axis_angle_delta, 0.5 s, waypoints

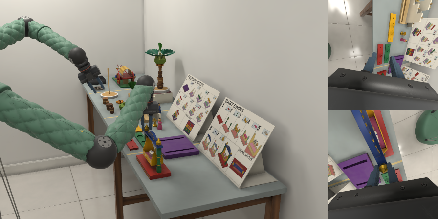R 808 -128 169, 0 0 -100, -98 20 0, 23. L 677 242 273, 47 -3 -88, 86 -21 47, 38. Base. Camera 209 -1742 867, 37 87 -33, 92 -39 0

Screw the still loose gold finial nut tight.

right position: 0.0 0.1 -0.1; rotation: -0.02 0.01 -1.00 5.0; gripper: 3.8
left position: 0.0 0.0 0.0
base: 0.0 0.0 0.0
